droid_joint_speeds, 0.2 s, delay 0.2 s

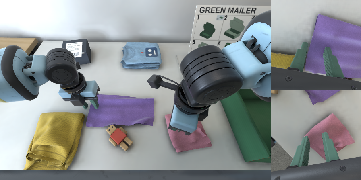R joints 138 34 -107 134 93 -75 28, 352 -114 890, 4 0 -100, 94 -34 4, 26. L joints 106 46 -88 116 80 -82 70, 450 171 806, 0 -9 -100, -1 -100 9, 32. Torso joints 366. Base. Head 0 54. Camera 201 0 1257, 58 0 -81, 0 -100 0

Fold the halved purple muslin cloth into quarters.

[0.00, 0.00, 0.00, 0.00, 0.00, 0.00, 0.00, 0.76, -0.02, -0.01, -0.01, -0.01, -0.02, 0.01, 0.00, 0.71, 0.000, 0.000, 0.000, 0.00, 0.00, 0.00]
